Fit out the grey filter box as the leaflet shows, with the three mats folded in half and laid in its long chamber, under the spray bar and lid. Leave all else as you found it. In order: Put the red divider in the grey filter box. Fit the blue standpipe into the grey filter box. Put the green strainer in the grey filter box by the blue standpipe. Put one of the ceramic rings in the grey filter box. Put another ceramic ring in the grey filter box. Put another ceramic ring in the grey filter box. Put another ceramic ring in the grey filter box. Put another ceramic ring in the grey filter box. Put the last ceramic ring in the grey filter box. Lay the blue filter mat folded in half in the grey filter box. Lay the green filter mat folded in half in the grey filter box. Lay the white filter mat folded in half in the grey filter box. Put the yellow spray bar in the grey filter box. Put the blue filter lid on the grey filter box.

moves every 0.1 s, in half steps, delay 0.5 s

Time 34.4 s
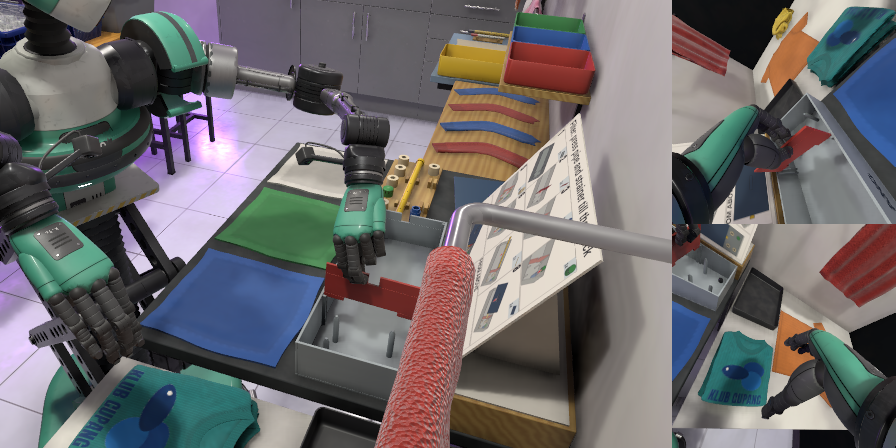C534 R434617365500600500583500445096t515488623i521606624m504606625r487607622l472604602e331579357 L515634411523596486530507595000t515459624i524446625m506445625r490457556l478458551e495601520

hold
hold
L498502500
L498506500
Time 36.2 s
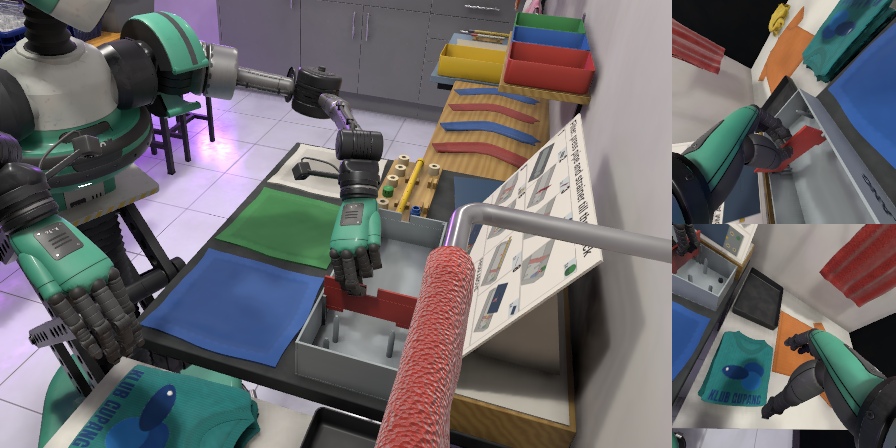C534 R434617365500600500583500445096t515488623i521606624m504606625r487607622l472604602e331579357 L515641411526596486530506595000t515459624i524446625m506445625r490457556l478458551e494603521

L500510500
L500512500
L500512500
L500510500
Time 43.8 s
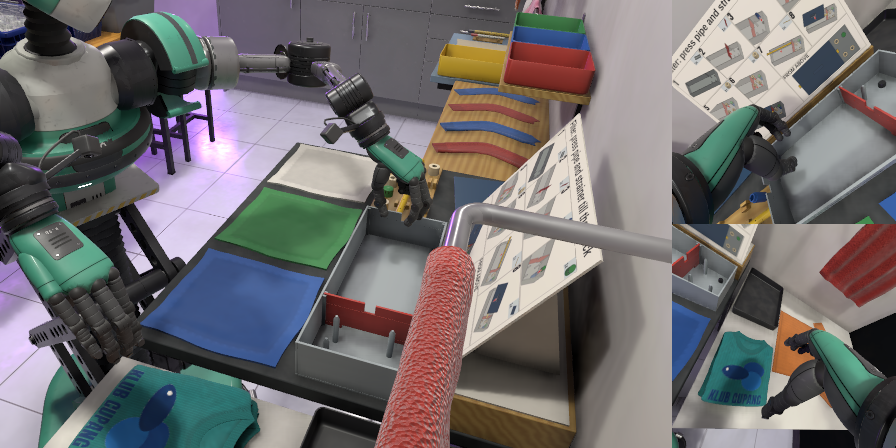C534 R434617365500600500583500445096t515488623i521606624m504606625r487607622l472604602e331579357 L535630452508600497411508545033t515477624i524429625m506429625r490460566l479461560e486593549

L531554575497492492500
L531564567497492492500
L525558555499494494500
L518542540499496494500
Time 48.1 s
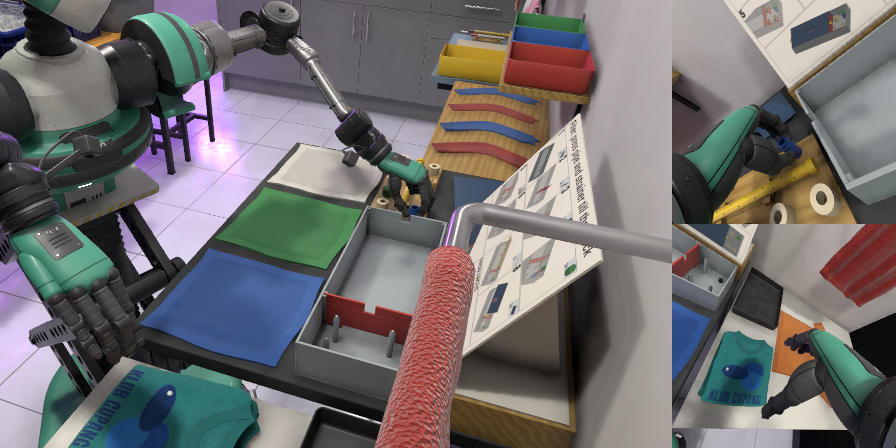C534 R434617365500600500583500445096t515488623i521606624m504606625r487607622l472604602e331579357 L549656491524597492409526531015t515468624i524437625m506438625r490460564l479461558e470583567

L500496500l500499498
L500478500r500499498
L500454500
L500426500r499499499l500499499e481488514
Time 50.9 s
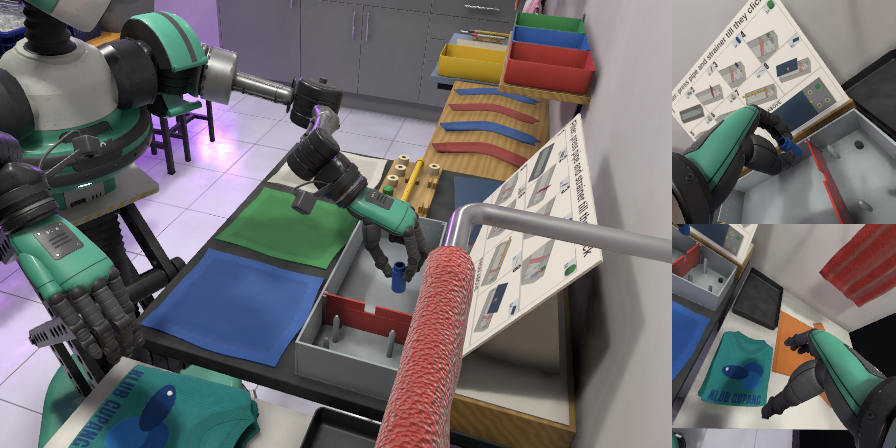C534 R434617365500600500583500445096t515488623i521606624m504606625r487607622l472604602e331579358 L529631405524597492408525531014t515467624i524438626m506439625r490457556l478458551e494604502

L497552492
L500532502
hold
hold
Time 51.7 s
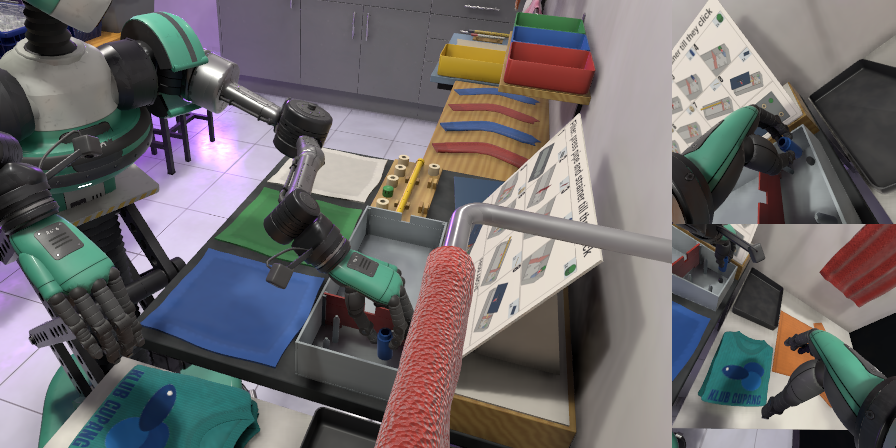C534 R434617365500600500583500445096t515488623i521606624m504606625r487607622l472604602e331579357 L524644387524597492408526531014t515467624i524438626m506439625r490457556l478458551e489609484

L500510498500500504500
L500512498
L500510498500500504500
L500512498
L500510498
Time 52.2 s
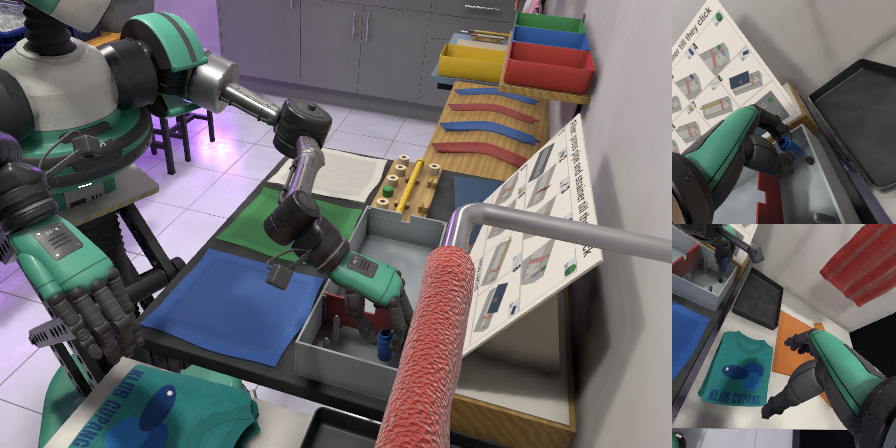C534 R434617365500600500583500445096t515488623i521606624m504606625r487607622l472604602e331579357 L524645387524597491408525531014t515467624i524438626m506439625r490457556l478458551e488609484

L498512500t502481493m499507497
L498512500
L500512500
L500510500
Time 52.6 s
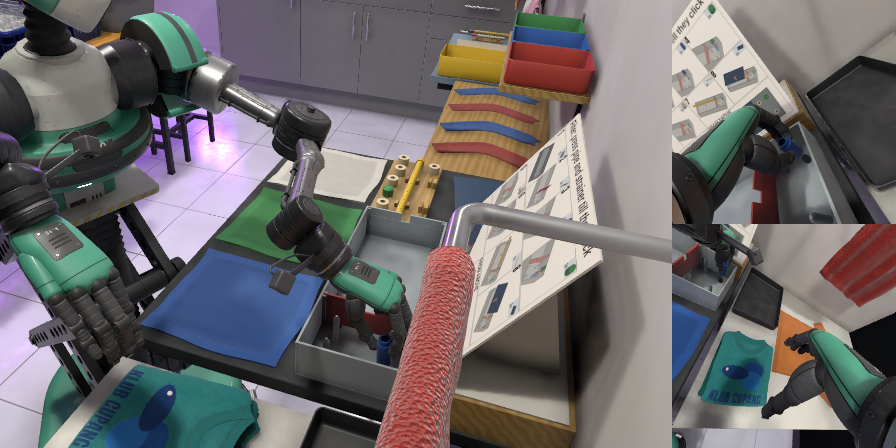C534 R434617365500600500583500445096t515488623i521606624m504606625r487607622l472604602e331579357 L524647386522597491408523531014t515467624i524438626m506439625r490457556l478458551e488610484

L500510500
L500512500
L500512500
L500512502
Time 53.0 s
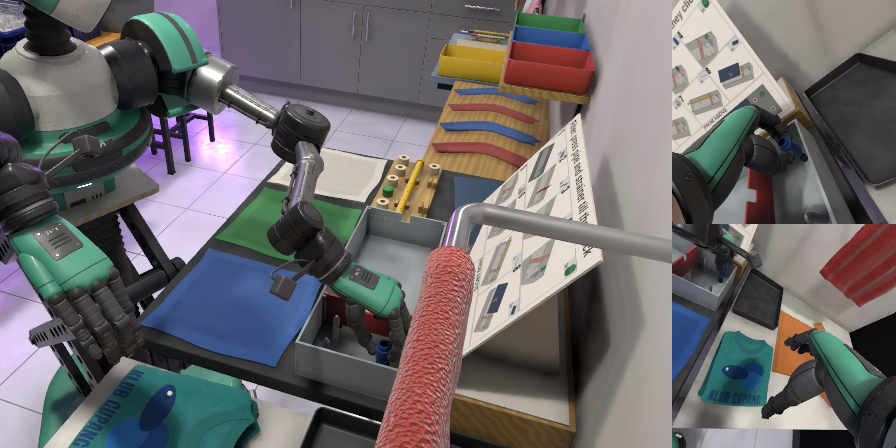C534 R434617365500600500583500445096t515488623i521606624m504606625r487607622l472604602e331579357 L524649386521597491408523531014t515467624i524438626m506439625r490457556l478458551e488611484

L500510502
L500508502
L498506500
L498506500e500496500
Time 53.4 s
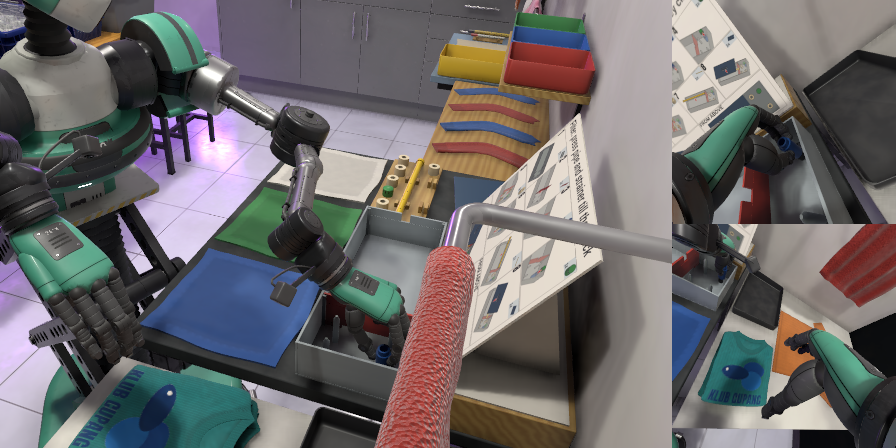C534 R434617365500600500583500445096t515488623i521606624m504606625r487607622l472604602e331579357 L524652386521597491408523531014t515467624i524437626m505439625r490457556l478458551e487612484

L500506500
L502504500
L500506500
L500508500
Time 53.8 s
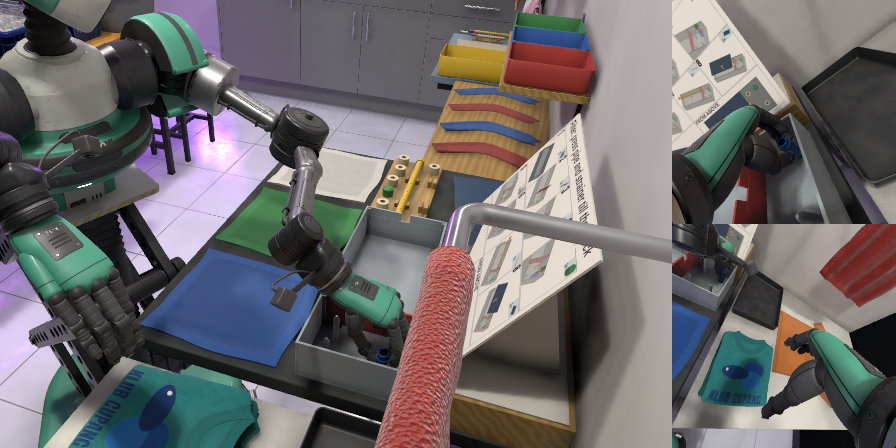C534 R434617365500600500583500445096t515488623i521606624m504606625r487607622l472604602e331579357 L524654386521597491408523531014t515467624i524437626m505439625r490457556l478458551e487613484

L500508500
L500508500
L502508500
L502510500
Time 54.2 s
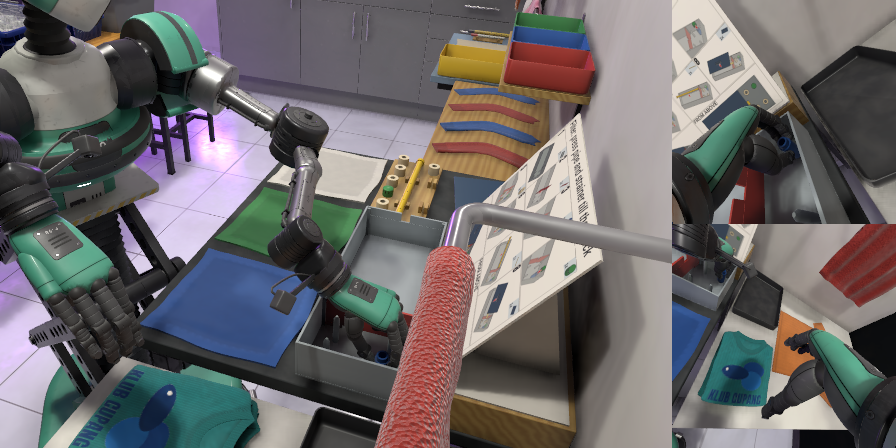C534 R433617365500600500583500445096t515488623i521606624m504606625r487607622l472604602e331579358 L524655386521597491408523531014t515467624i524438626m505439624r490457556l478458551e487612484

L500500500
L500498500
hold
Lt501481493i498513495m501505498
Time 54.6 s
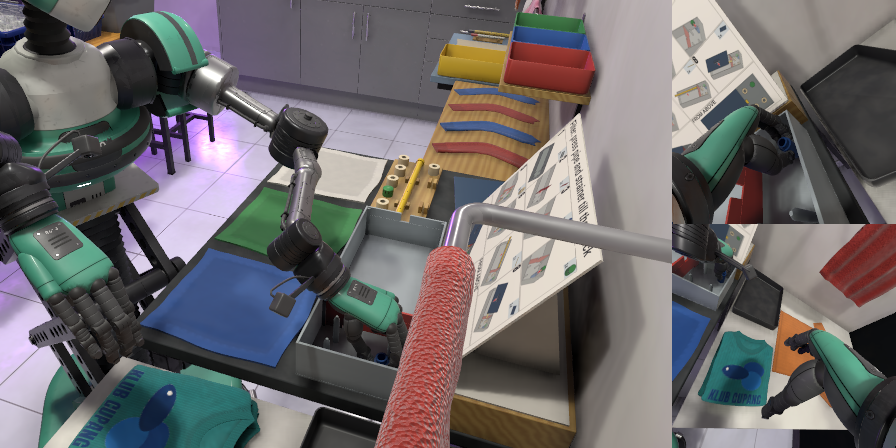C534 R433617365500600500583500445096t515488623i521606624m504606625r487607622l472604602e331579358 L524656386522597491408523531014t515467624i524438625m505440624r490457556l478458551e487613484

hold
hold
L500498500t501486496i498508498m500504499
Lt501496499i499502500m500501500
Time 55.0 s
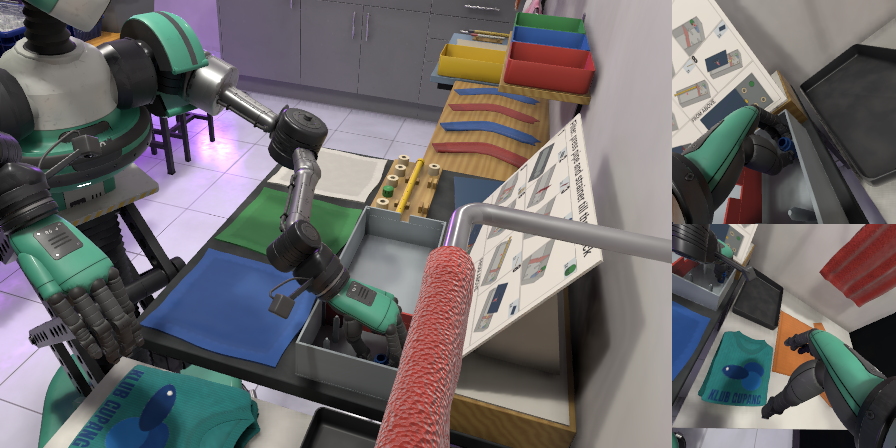C534 R434617365500600500583500445096t515488623i521606624m504606625r487607622l472604602e331579358 L524657386522597491408524531013t515467624i524438625m505440624r490457556l478458551e487613484

Lt501500500i500499500m499500500
L500498500t500501500i500499500m500499500
L500494500500500500500t500501500i500499500m500498500
L500492500498500496500
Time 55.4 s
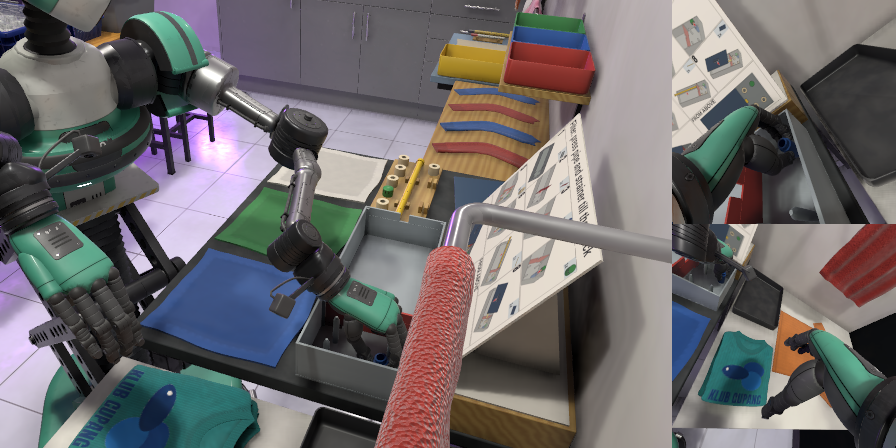C534 R434617365500600500583500445096t515488623i521606624m504606625r487607622l472604602e331579358 L524656386522597491408523531013t514468624i524439625m506440624r490457556l478458551e487613484

L500490500499500494500
L500490500499500494500m500499499
L500492500m500500499
hold
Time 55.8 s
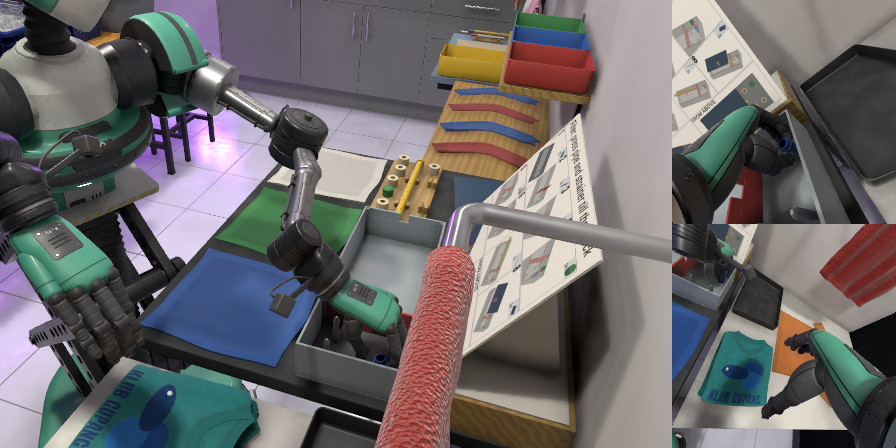C534 R433617365500600500583500445096t515488623i521606624m504606625r487607622l472604602e331579358 L524656386521597491408523531017t515470624i524436625m506439625r490457556l478458551e487613484

hold
hold
Lt500494500i500506500m500502501r500503510l501503509
hold
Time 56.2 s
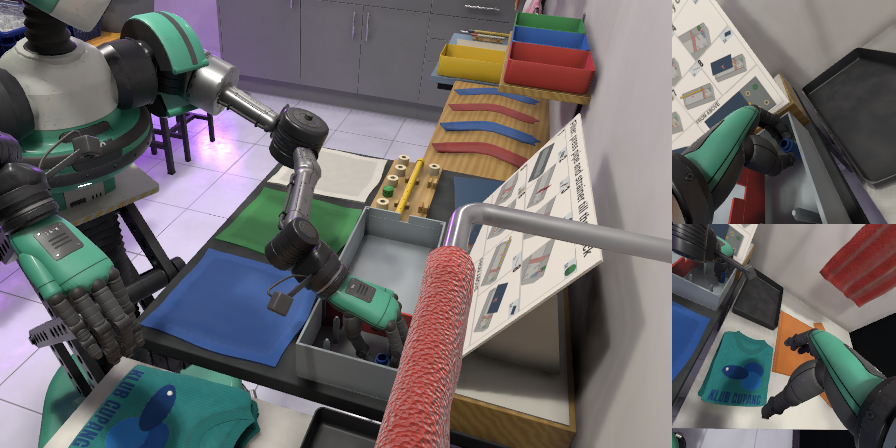C534 R434617365500600500583500445096t515488623i521606624m504606625r487607622l472604602e331579358 L524655386525596490409526530019t515470624i524436626m506437625r490457556l478458551e487613484

Lt500499500i500501500m500503501
Lt501496499i499504499m500499500
Lt503481494i498511496m500506497r500500499l500500499
Lt504467487i497518494m499512494r500500497l500500497
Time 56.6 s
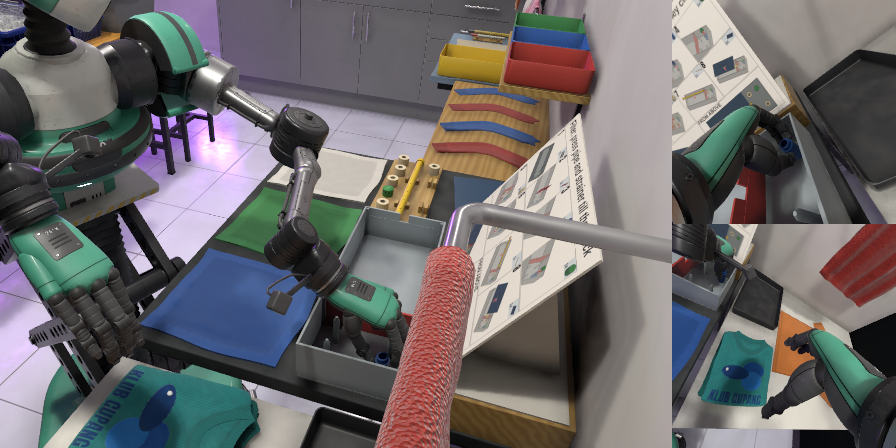C534 R434617365500600500583500445096t515488623i521606624m504606625r487607622l472604602e331579358 L524654386525596490409527530018t515470625i524437626m506438624r490458559l479459553e487613484

Lt506459480i496522491m499517492l501500497
Lt506461480m499516492r500500497l501499497
Li495523490m500516492r500500497
Lt507465483i495521491m500515493r500500497l500500498
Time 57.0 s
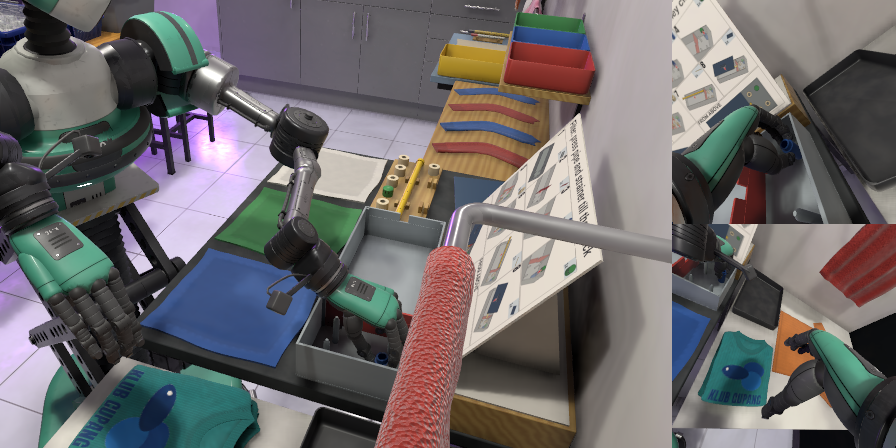C534 R434617365500600500583500445096t515488623i521606624m504606625r487607622l472604602e331579358 L524654386525596490409527530016t514469625i524438626m506438625r490460566l479461560e487613484

Lt508474490i495518493m500511495r500500497l500500498
Ll500500498
Lt509474489r500499497l500499498
Ll500499498
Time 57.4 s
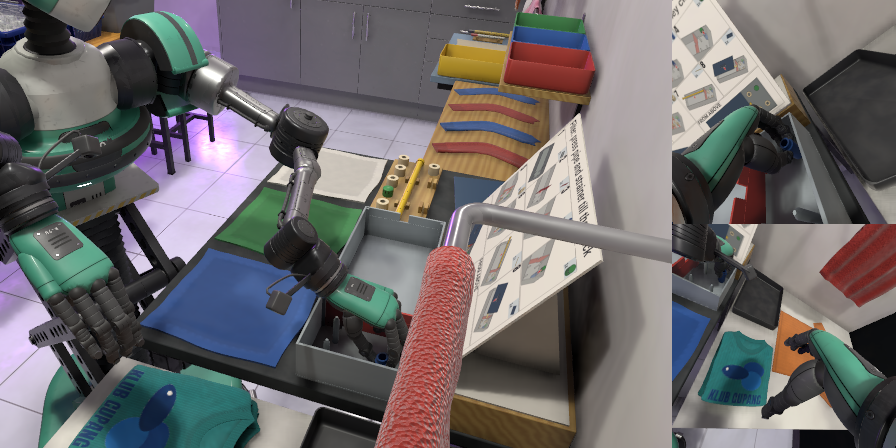C534 R433617365500600500583500445096t515488623i521606624m504606625r487607622l472604602e331579358 L524654386525596490409527530010t512465624i526439626m505440624r490460562l479461556e487613484

L500502500
L500504500
L500506500r500499499l500499499
L500504500
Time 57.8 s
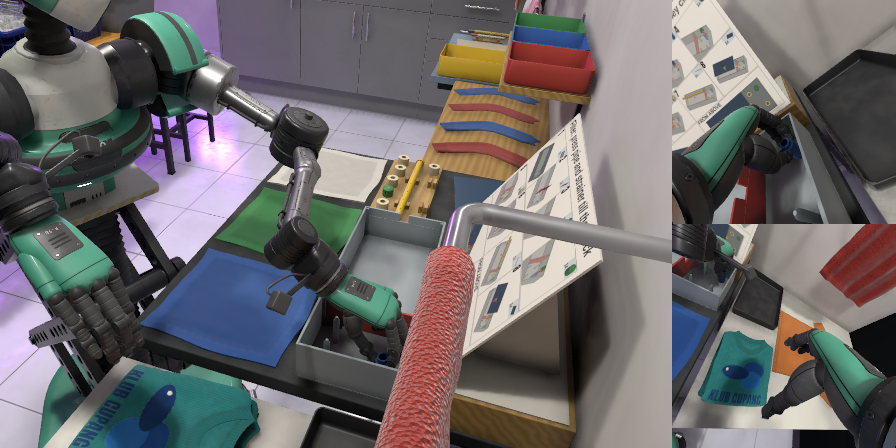C534 R433617365500600500583500445096t515488623i521606624m504606625r487607622l472604602e331579358 L524654386525596490409527530011t512466624i525439626m505440624r490460559l479460553e487613484

L500504500
L500504500i495519492r499498499
L500504500
L500506500t508471488i496521492
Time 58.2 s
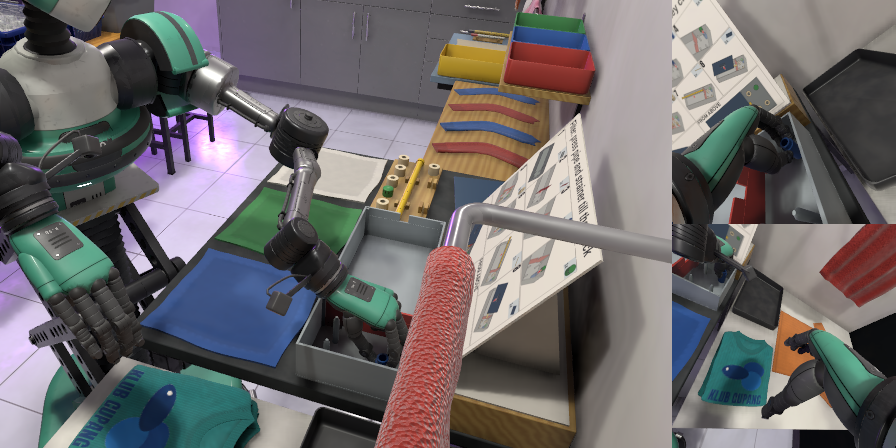C534 R433617365500600500583500445096t515488623i521606624m504606625r487607622l472604602e331579358 L524655386525596490409527530011t513466624i525438626m505441624r490459557l478459551e487613484

L500508500t507468485i496523491m500512494
L500510500t507465482i495525489m500514493
Lt507463481i495527488m500515492
L500512498t506464482m501514493
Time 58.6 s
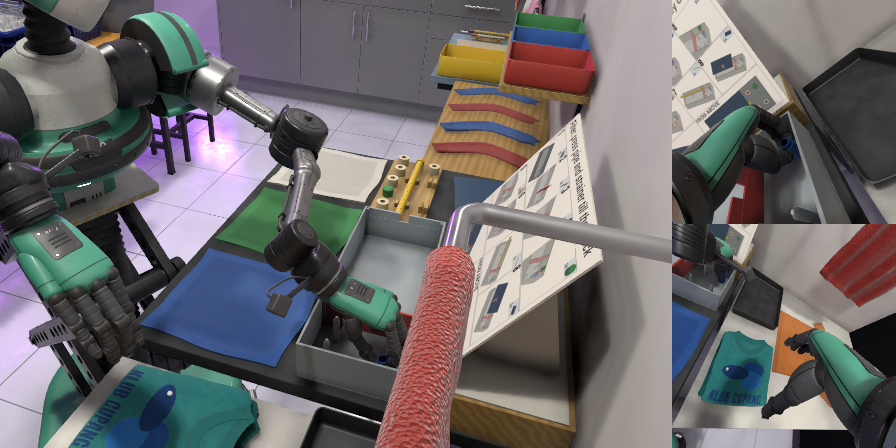C534 R433617365500600500583500445096t515488623i521606624m504606625r487607622l472604602e331579358 L524655386525596490409527530011t513466624i524438626m505441624r490457556l478458551e487613484

L500514498t501464482m501511495
Lt498464482m501509496
L498516498t496464482
hold
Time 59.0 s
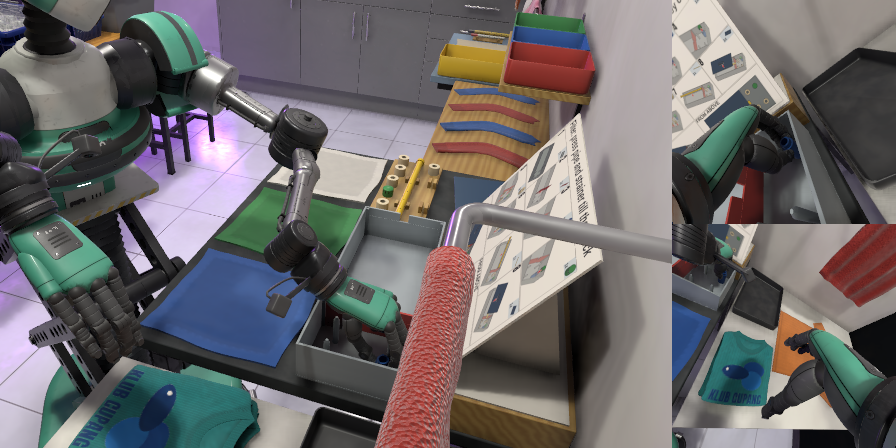C534 R433617365500600500583500445096t515488623i521606624m504606625r487607622l472604602e331579358 L524656386525596490409527530011t517465624i519436626m504442623r490457556l478458551e487613484

Lt495464482
Lt494464482
hold
Lt493464482i500529488
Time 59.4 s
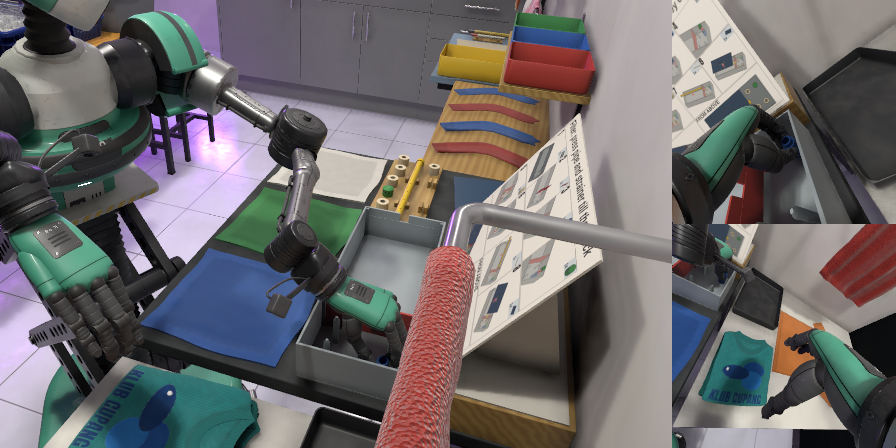C534 R433617366500600500584500445096t515488623i521606624m504606625r487607622l472604602e331579358 L524656386526596490409528530010t522465624i519436626m505444623r490457556l478458551e487614484

hold
Lt493464482i498528488
L500512498t504475489i494518493m499511495
L498504502t513486496i495512496m499510496
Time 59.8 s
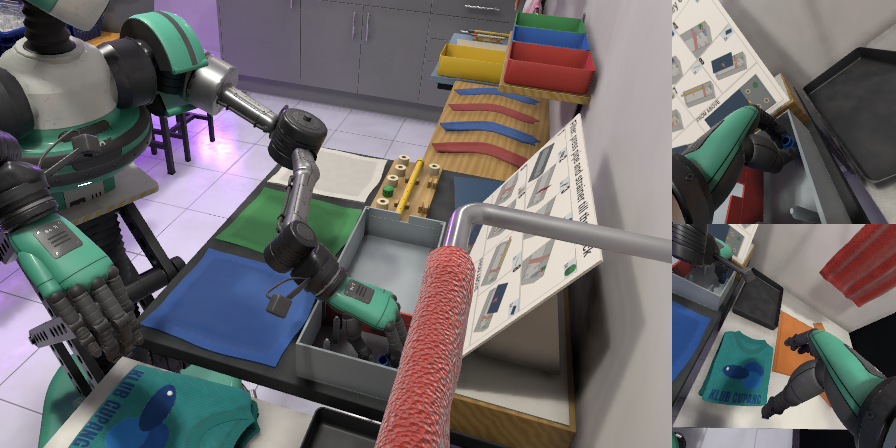C534 R433617366500600500583500445096t515488623i521606624m504606625r487607622l472604602e331579357 L524656387526596490409528530010t521465624i519436626m505444623r490457556l478458551e487614484

L498496504t517487496i496511496m500509496
L500492504t516487497i496512496m500510496
L500490502t514487497m500508497
Lt511487496i496513496m500506498
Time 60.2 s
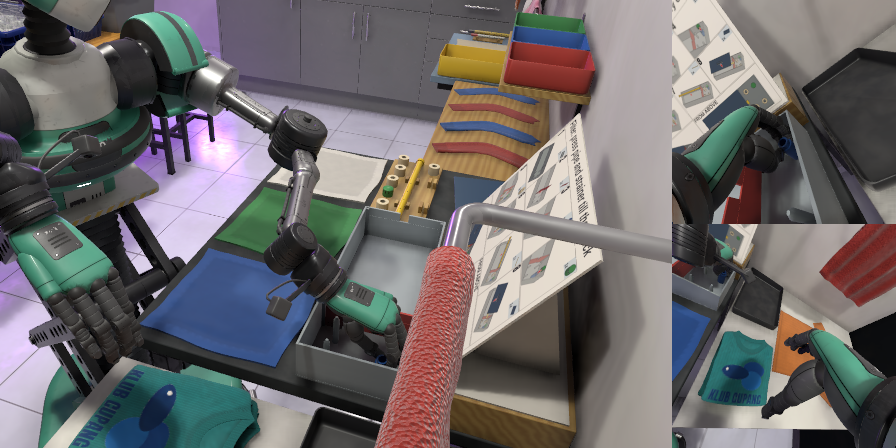C534 R433617365500600500583500445096t515488623i521606624m504606625r487607622l472604602e331579358 L524657385526596490409528530000t500456619i526442625m506440625r490457556l478458551e486614484

Lt509486496i496513496m500504499
Lt508487496m500503499
Lt507487496i497513496
Lt507488496
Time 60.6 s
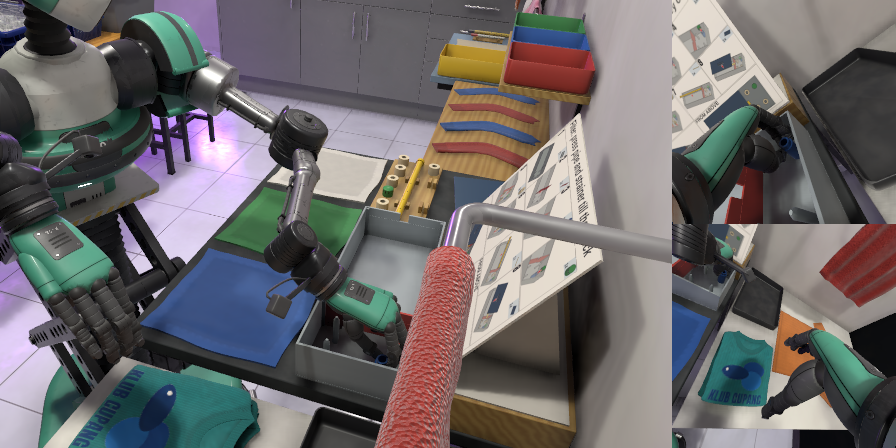C534 R434617365500600500583500445096t515488623i521606624m504606625r487607622l472604602e331579357 L524656386525596490409527530005t504460622i526439626m506441624r490457556l478458551e487614484

Lt506488496i497512496
Lt503494498i498506498m500501499
Lt501500500i499499500m500500501
Lt501501500m500499500
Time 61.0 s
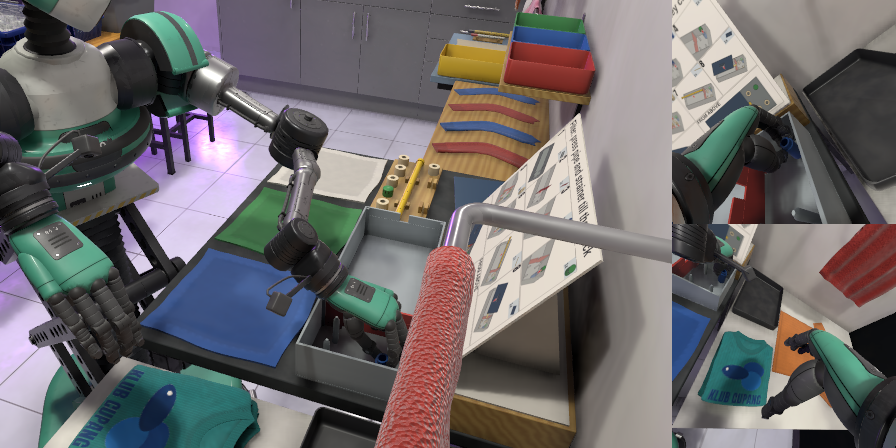C534 R433617365500600500583500445096t515488623i521606624m504606625r487607622l472604602e331579358 L524655386525596490409527530006t505461622i526438627m506441625r490457556l478458551e487613484

Lt501502500i499498500m500498500
Lt501502500i500498499m500497499
Lt500502500i500498500m500497500
Lt505508501i499495499m500494500r500502504l500501503
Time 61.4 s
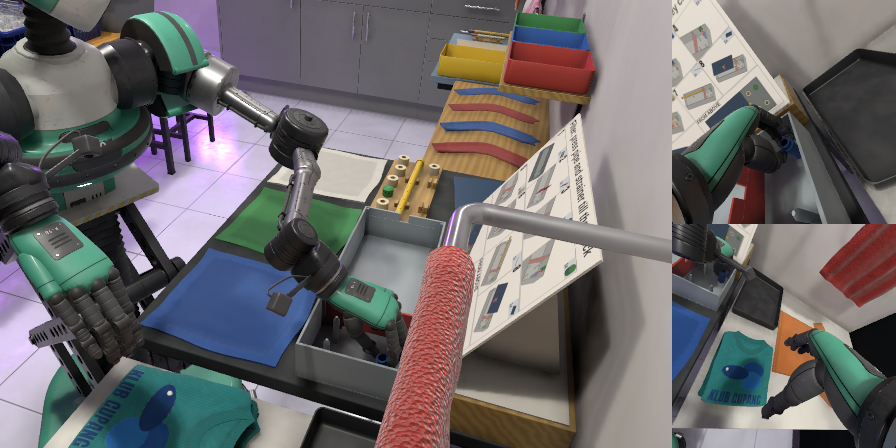C534 R434617365500600500583500445096t515488623i521606624m504606625r487607622l472604602e331579358 L524655386525596490409527530007t504462622i526438627m505440625r490457556l478458551e487613484

Lt507507501i498498499m500496500r500501504
Lt507505501m501498500r500502507l501502506
L500500500t505502501i499501500
Lt503501501i500501500r500500503l500500503
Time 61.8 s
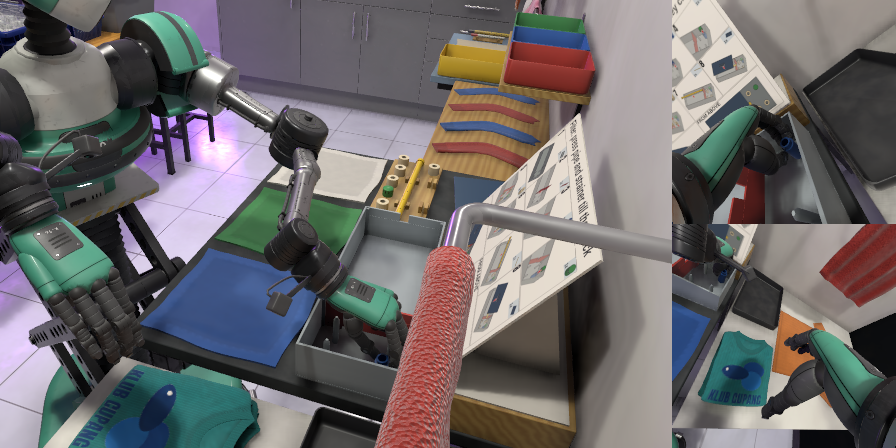C534 R434617365500600500583500445096t515488623i521606624m504606625r487607622l472604602e331579358 L524655386525596490409527530012t505464622i526436626m505438625r490457556l478458551e487613484

L500498500t502500501r500500502l500500502
Li500501500r500500502
Lt501500500
Lr500500501l501500501
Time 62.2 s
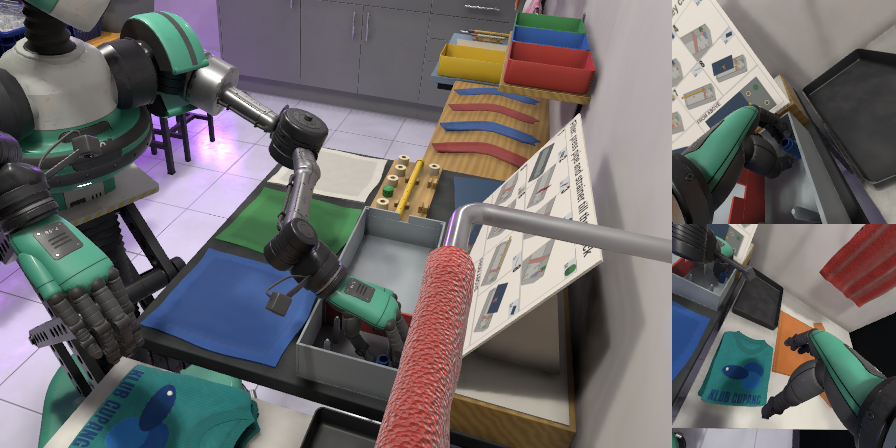C534 R433617365500600500583500445096t515488623i521606624m504606625r487607622l472604602e331579358 L524655386525596490409527530022t513471624i524433626m506435625r490460563l479461557e487613484

hold
hold
L500490500
L500480500
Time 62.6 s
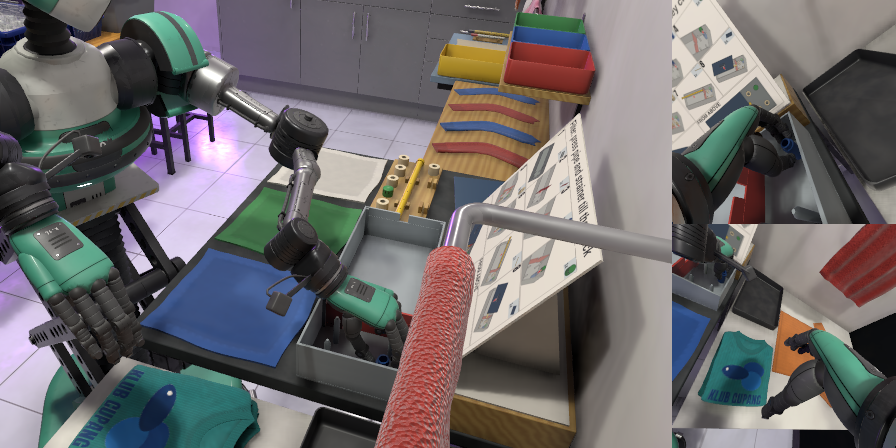C534 R434617365500600500583500445096t515488623i521606624m504606625r487607622l472604602e331579358 L524655386525596490409527530022t514472625i524434626m506435625r490459565l478461559e487613484

L500466500
L500458502
L498452504e510478505
L497454506e509478507
L497462508
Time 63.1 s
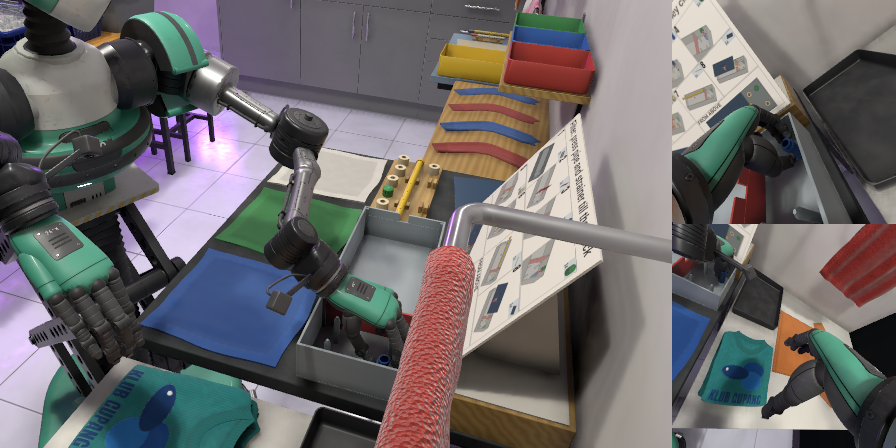C534 R434617365500600500583500445096t515488623i521606624m504606625r487607622l472604602e331579358 L524653386525596490409527530022t515472624i524434626m506435625r490459566l479461559e487613484

L497472506
L498486504
hold
L500500500
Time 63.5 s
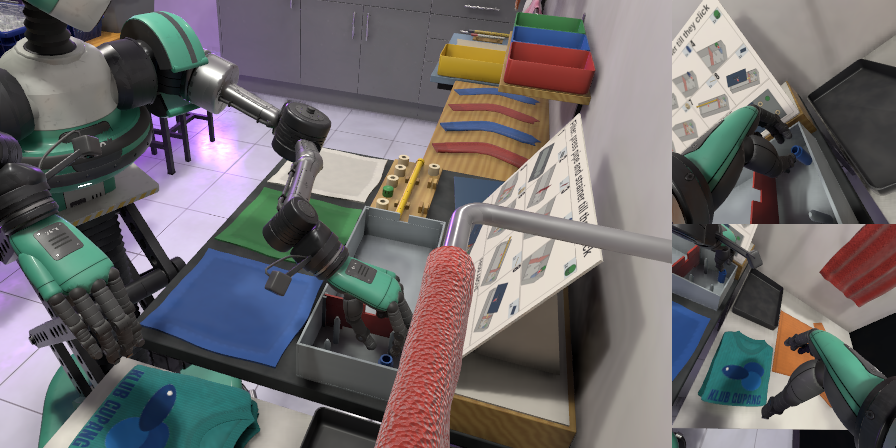C534 R434617365500600500583500445096t515488623i521606624m504606625r487607622l472604602e331579358 L524645386525596490409527530022t515472624i524434626m506435625r490459566l479461559e488610484

hold
hold
hold
Lt504498500i500496500m500499501
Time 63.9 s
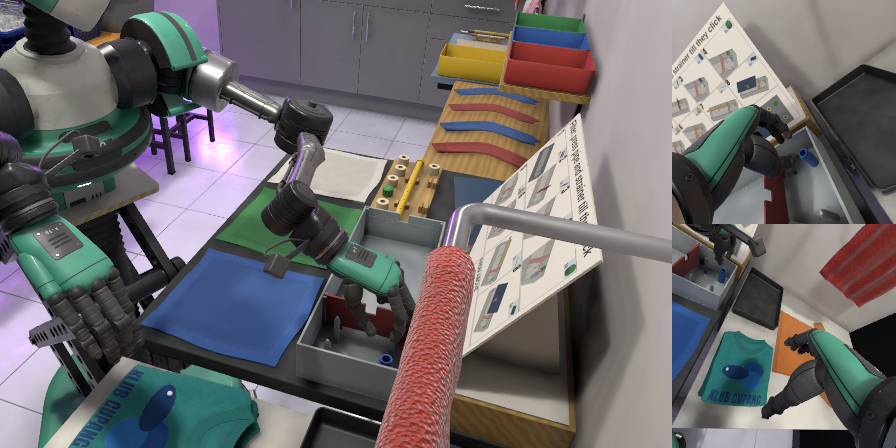C534 R434617365500600500583500445096t515488623i521606624m504606625r487607622l472604602e331579358 L524640387525596490409527530022t515472624i524434626m506435625r490459566l479461559e489608485

Lt527487497i502475500m500487504r500501507l500500501
Lt546468485i503450492m500462504r499493532l499500516
Lt545452469i502437478m499434490r494453553l492480540
Lt520444458i500454476m498435478r494408532l483437536
Lt492453463r494411499l480424510
Lt487474480i500492493r497449481l488445488
Lt492493496i499501502m499498498l497480489
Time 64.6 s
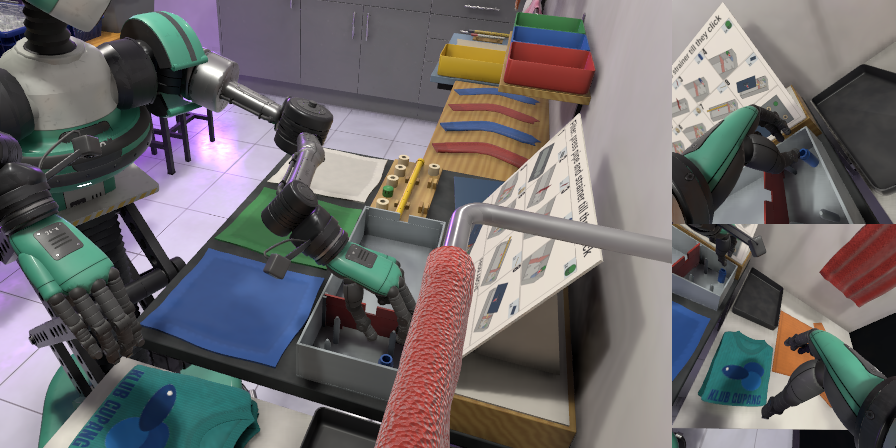C534 R434617365500600500583500445096t515488623i521606624m504606625r487607622l472604602e331579358 L524640387525596490409527530028t533465624i525418626m507426628r490461571l479461561e489608485

Lt499508506i494521517m499523513r500506504
Lt495522513i490553527m499569514r502546517l503521511
Lt484535511i493577519m501594480r506587497l511557508
Lt471543501i498567505m503572453r507582459l517572478
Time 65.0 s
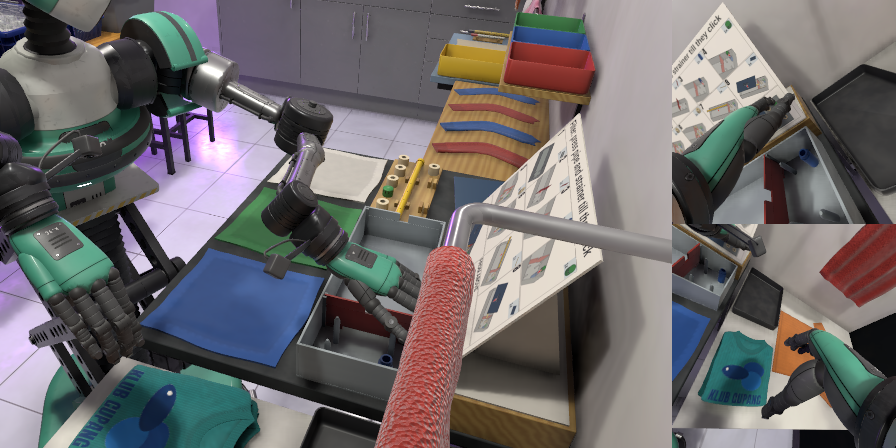C534 R434617365500600500583500445096t515488623i521606624m504606625r487607622l472604602e331579358 L524640387525596490409527530028t563401577i526362602m505354609r483368609l460393598e489608485

Lt473535493i501537497m502530456r504546451l513551461
Lt482522494l509518467
Lt490510496i500504499m500501494
Lt495502497r500500494l501500494
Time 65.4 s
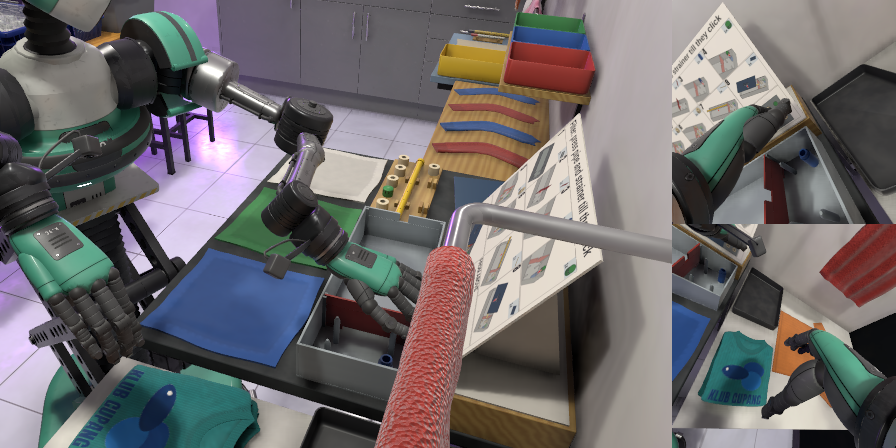C534 R434617365500600500583500445096t515488623i521606624m504606625r487607622l472604602e331579358 L524640387525596490409527530000t554412586i518399625m504405625r484394619l462398600e489608485

L500502500t497501498m500500499l500500496
L500508500l500499497
L502516498
L504522496
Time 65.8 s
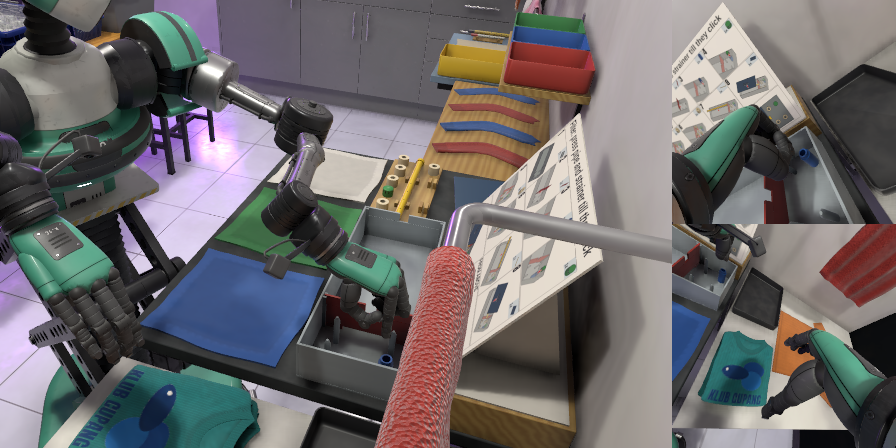C534 R434617365500600500583500445096t515488623i521606624m504606625r487607622l472604602e331579358 L524640387525596490409527530000t524455582i517450625m506456575r490460571l477462564e489608485

L504526496
L502528498
L500526498
L500520500
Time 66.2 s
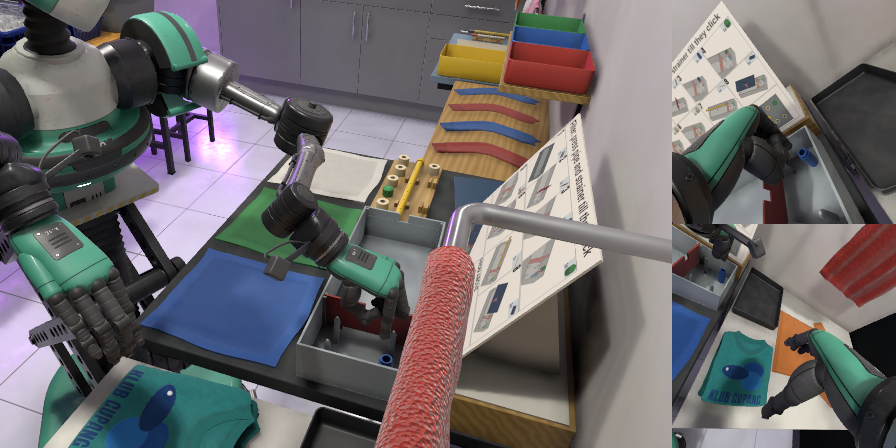C534 R434617365500600500583500445096t515488623i521606624m504606625r487607622l472604602e331579358 L524642387525596490409527530000t521455581i517452625m506456574r490460566l477461560e489608485

L500512500
hold
hold
hold
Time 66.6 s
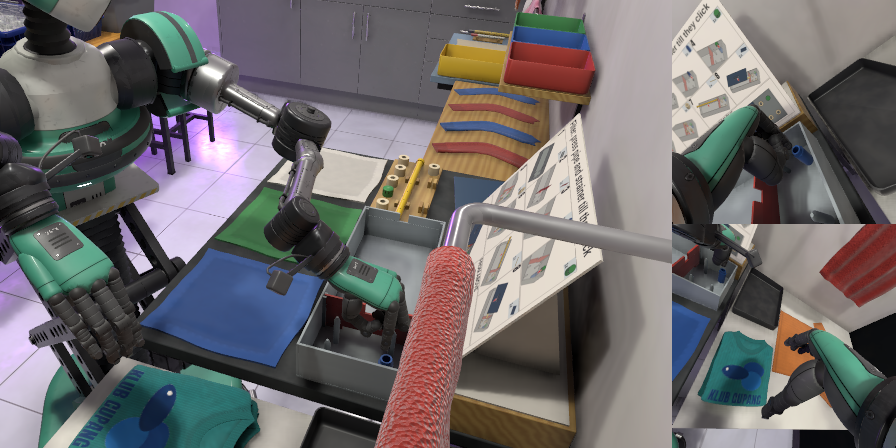C534 R434617365500600500583500445096t515488623i521606624m504606625r487607622l472604602e331579358 L524647387525596490409527531000t521456581i517452625m506456574r490460566l477461560e488610485

L500504500
L500514500
L500520500
L498518500
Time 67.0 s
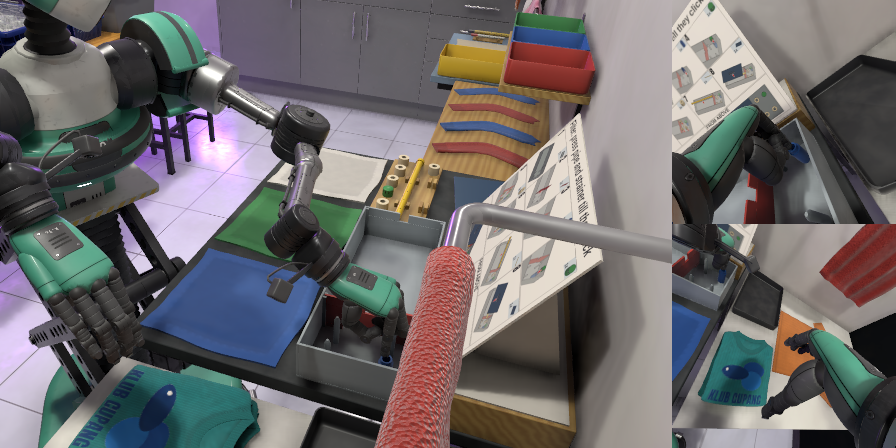C534 R434617365500600500583500445096t515488623i521606624m504606625r487607622l472604602e331579358 L524649386525596490409527530000t521456581i517452625m506456574r490460566l477461560e488611485

L500514500
L500518500
L500522500i500501500
L498524500
L500526502
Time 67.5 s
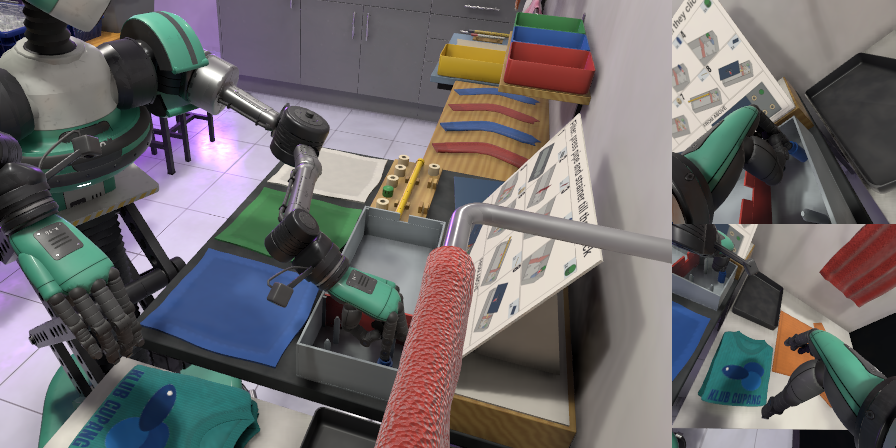C534 R434617365500600500583500445096t515488623i521606624m504606625r487607622l472604602e331579358 L524652386525596490409527530000t521456581i517452625m506456574r490460566l477461560e487612485

L500524502i500501500
L500524502
L500522500
L498524502
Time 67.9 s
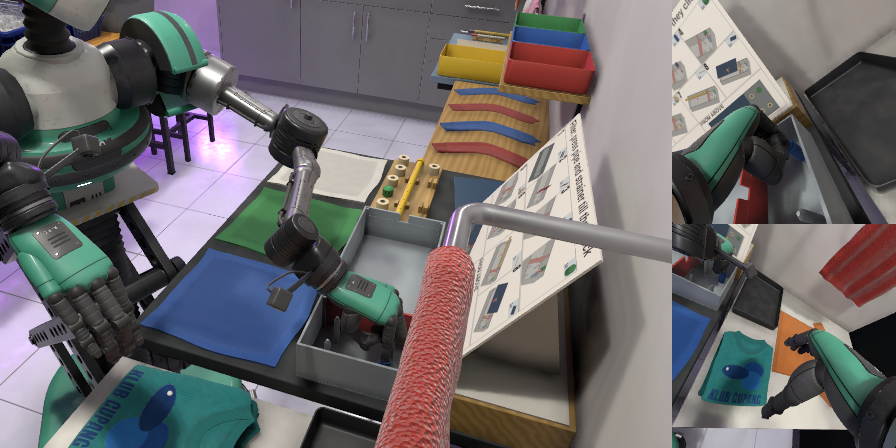C534 R433617365500600500583500445096t515488623i521606624m504606625r487607622l472604602e331579358 L524653386526596490409528530000t521456581i517451625m506456574r490460566l477461560e487613484

L498528502
L500530502502500502500
L500532500i500503499
L500534500
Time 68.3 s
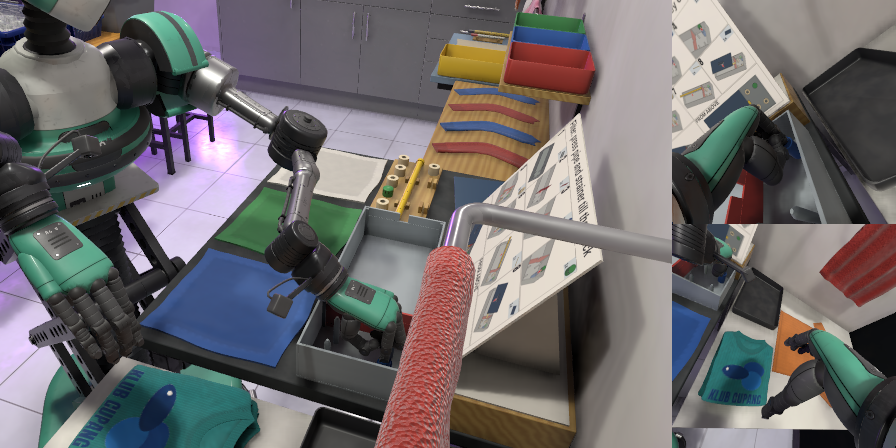C534 R433617365500600500583500445096t515488623i521606624m504606625r487607622l472604602e331579358 L524656386526596490409528530000t521456580i517451625m506456574r490460566l477461560e486614484

L498532500
L498528500i500503499
L498532500
L498534500
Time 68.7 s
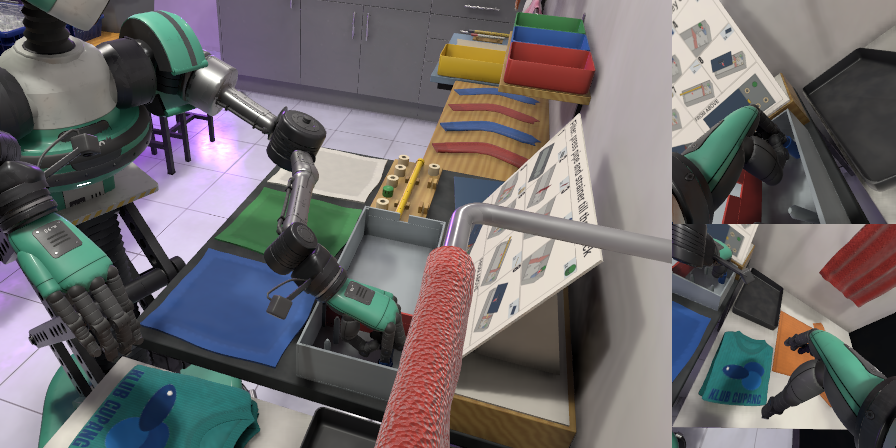C534 R433616366500600500584500445096t515488623i521606624m504606625r487607622l472604602e331579357 L524657386526596489409529530000t521456580i517451625m506456574r490460566l477461560e486615485

L496534498
hold
hold
Li501504499
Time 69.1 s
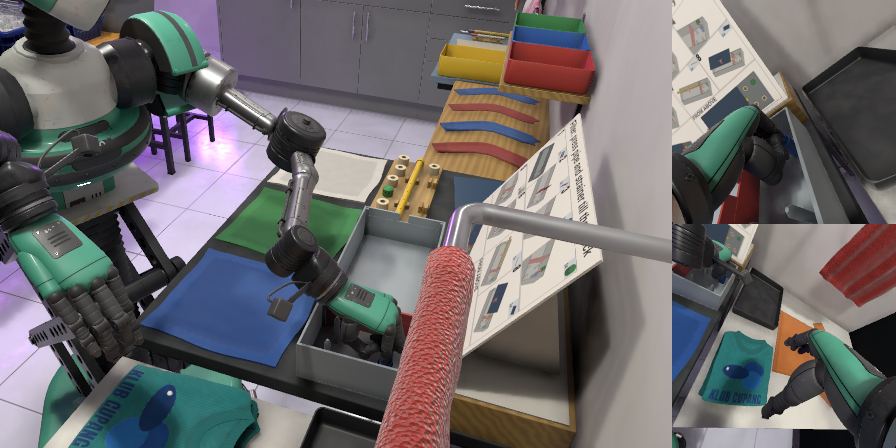C534 R433617366500600500583500445096t515488623i521606624m504606625r487607622l472604602e331579358 L525658386526596488409529530000t521456580i517452625m506456574r490460566l477461560e486616485

hold
hold
L500510498502500502500
L498516498504502502500
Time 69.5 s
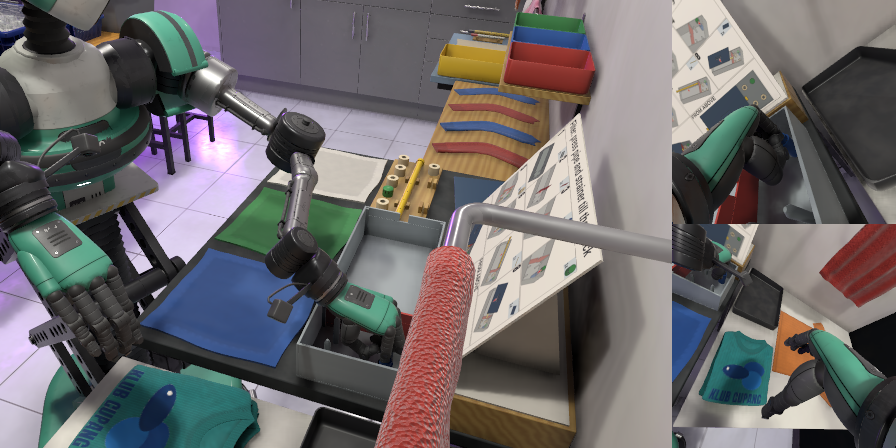C534 R433616366500600500583500445096t515488623i521606624m504606625r487607622l472604602e331579357 L525659386527596488409529529000t521456580i517452625m506456574r490460566l477461560e486616485

L498514498
L494508497504502502500i500502499
L496502498
L496496498504500502500
hold
Li500503499
hold
